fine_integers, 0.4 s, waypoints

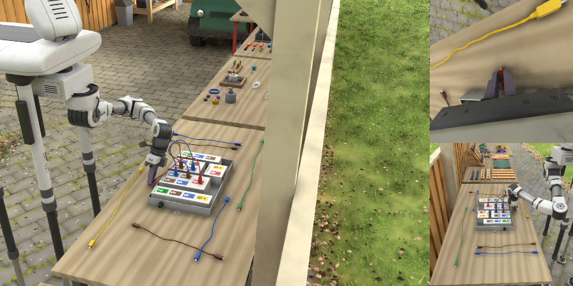R 497 31 26, -18 -29 -94, 2 95 -30, 12. Base. Camera 1152 -1315 1026, -24 84 -48, 96 28 2
49723,3120,2589,-646,-29357,4433,1181,0,0,0

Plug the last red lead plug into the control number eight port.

50972,2621,7578,934,-29955,269,0,-4,8,0
